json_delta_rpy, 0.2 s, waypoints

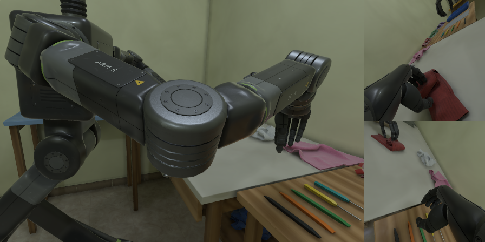R 570 -179 942, 0 0 -100, 53 85 0, 37, tips 15 21 124, 21 73 125, 4 73 125, -12 73 122, -28 75 109. L 448 295 843, 30 -21 -93, -76 54 -36, 42, tips 15 -18 124, 21 -75 125, 4 -75 125, -13 -76 122, -28 -78 109. Base. Camera 236 -663 1139, 13 96 -26, 99 -12 4

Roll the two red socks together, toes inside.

{"right": {"position": {"x": -0.2, "y": -0.1, "z": 0.1}, "rotation": {"roll": 0.1, "pitch": 0.0, "yaw": 0.0}, "thumb": {"thumb_x": 0.0, "thumb_y": 0.1, "thumb_z": 0.0}, "index": {"index_x": 0.0, "index_y": 0.1, "index_z": 0.0}, "middle": {"middle_x": 0.4, "middle_y": -0.8, "middle_z": -0.3}, "ring": {"ring_x": 0.3, "ring_y": -0.5, "ring_z": -0.4}, "little": {"little_x": 0.2, "little_y": 0.4, "little_z": 0.4}}, "left": {"position": {"x": 0.2, "y": 1.0, "z": 1.3}, "rotation": {"roll": 1.8, "pitch": 2.3, "yaw": -2.8}, "thumb": {"thumb_x": -0.1, "thumb_y": 0.4, "thumb_z": 0.1}, "index": {"index_x": 0.1, "index_y": -0.8, "index_z": 0.6}, "middle": {"middle_x": 0.0, "middle_y": -0.2, "middle_z": 0.1}, "ring": {"ring_x": 0.0, "ring_y": 0.8, "ring_z": -0.2}, "little": {"little_x": 0.1, "little_y": -0.1, "little_z": 0.0}}, "base": {"forward": -0.2, "left": 0.1, "turn_left": 0.0}}
